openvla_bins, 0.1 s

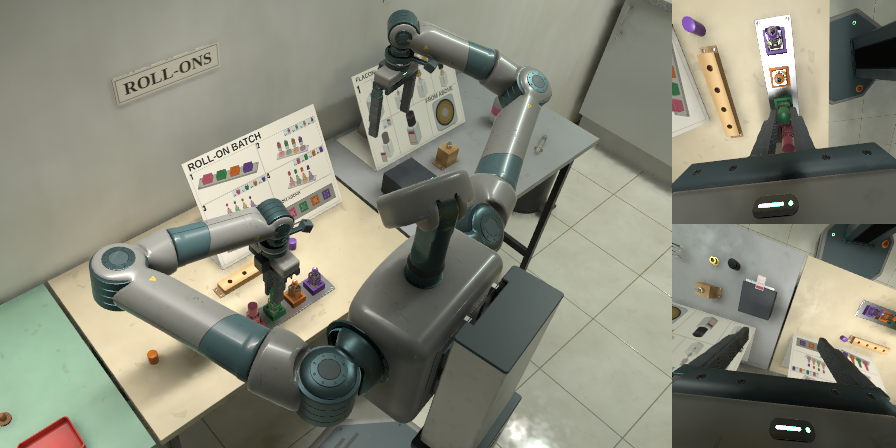R 139 -271 1678, -6 68 73, -63 54 -56, 128. L -149 168 1559, -6 69 72, 67 57 -48, 23. Base. Camera 2137, 6 -69 -72

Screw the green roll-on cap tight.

128 128 128 128 128 128 255 128 128 128 125 158 159 0 128 128 128
